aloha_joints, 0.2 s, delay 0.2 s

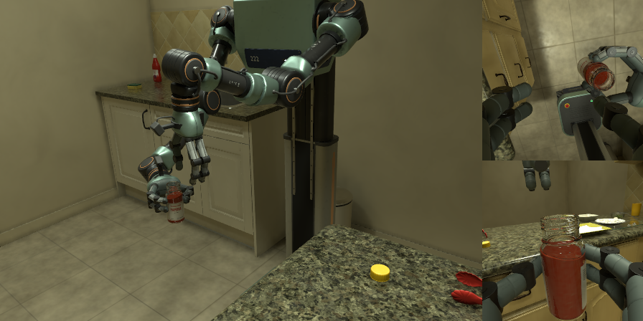R joints 36 -10 30 96 -58 -27, 659 83 103, 42 91 0, 91 -42 0, 35, tips 0 -25 144, 12 26 146, -12 27 146. L joints 58 -7 54 1 -112 84, 662 149 203, 0 -9 -100, -22 -97 8, 64, tips 0 41 146, 12 -40 147, -12 -40 147. Torso joints 855. Camera 1227 814 548, -70 -62 -35, -65 76 -5
[1.009, -0.128, 0.949, 0.020, -1.946, 1.467, 0.51, 0.000, 0.041, 0.146, 0.012, -0.040, 0.147, -0.012, -0.040, 0.147, 0.635, -0.181, 0.525, 1.680, -1.019, -0.477, 0.28, 0.000, -0.025, 0.144, 0.012, 0.026, 0.146, -0.012, 0.027, 0.146, 0.855]

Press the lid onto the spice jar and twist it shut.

[0.864, 0.156, 1.133, 0.324, -1.952, 1.725, 0.51, 0.000, 0.041, 0.146, 0.012, -0.040, 0.147, -0.012, -0.041, 0.147, 0.632, -0.181, 0.533, 1.677, -1.018, -0.474, 0.16, 0.000, 0.005, 0.131, 0.012, 0.002, 0.138, -0.012, 0.003, 0.138, 0.856]
